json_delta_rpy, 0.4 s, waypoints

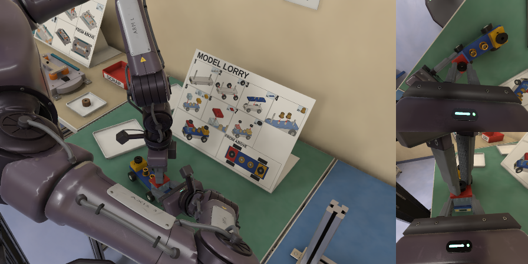R 350 -46 51, -22 87 -45, 97 24 0, 39. L 348 -35 96, 0 0 -100, 45 89 0, 23. Base. Camera 125 -615 807, 37 65 -67, 88 -47 4

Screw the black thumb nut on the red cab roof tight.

{"right": {"position": {"x": -0.1, "y": -0.4, "z": 0.1}, "rotation": {"roll": -0.1, "pitch": -0.1, "yaw": 0.1}, "grip": 0.27}, "left": {"position": {"x": -0.4, "y": 1.4, "z": 0.4}, "rotation": {"roll": 0.5, "pitch": -0.1, "yaw": -55.0}, "grip": 0.14}, "base": {"forward": 0.1, "left": 0.1, "turn_left": 0.0}}
